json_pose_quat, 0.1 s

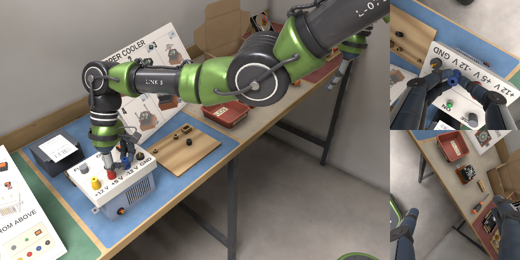R 491 -79 217, 57 14 -81, 80 -30 51, 126, tips 0 -75 146, 12 74 147, -12 74 147. L 577 578 143, 12 -19 -97, -53 82 -23, 7, tips 0 13 145, 12 -11 146, -12 -10 146. Base. Camera -30 727 703, 66 -41 -63, -57 -82 -7
{"right": {"position": [0.491, -0.079, 0.217], "rotation": [0.122, 0.755, 0.579, 0.284], "gripper": 0.126, "thumb": [0.000, -0.075, 0.146], "index": [0.012, 0.074, 0.147], "middle": [-0.012, 0.074, 0.147]}, "left": {"position": [0.577, 0.578, 0.143], "rotation": [0.030, -0.282, 0.953, -0.110], "gripper": 0.007, "thumb": [0.000, 0.013, 0.145], "index": [0.012, -0.011, 0.146], "middle": [-0.012, -0.010, 0.146]}, "base": [0.000, 0.000, 0.000]}

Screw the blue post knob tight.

{"left": {"position": [0.576, 0.576, 0.144], "rotation": [0.047, -0.400, 0.909, -0.104], "gripper": 0.005, "thumb": [0.000, 0.014, 0.145], "index": [0.012, -0.012, 0.146], "middle": [-0.012, -0.011, 0.146]}}
